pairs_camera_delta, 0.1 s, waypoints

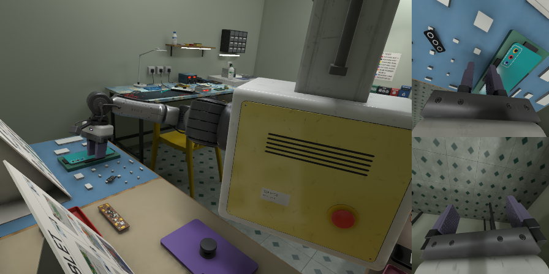R 382 266 1012, -9 93 37, 91 22 -34, 94. L -377 54 872, -14 96 22, -88 -23 42, 26. Base. Camera 1310, 9 -93 -37

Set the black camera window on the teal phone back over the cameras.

R: position x=+0 y=+0 z=+0 | L: position x=+21 y=+8 z=-21 rotation rx=-3.4 ry=-7.1 rz=-1.6 | base forward=+0 left=+0 turn_left=+0.0
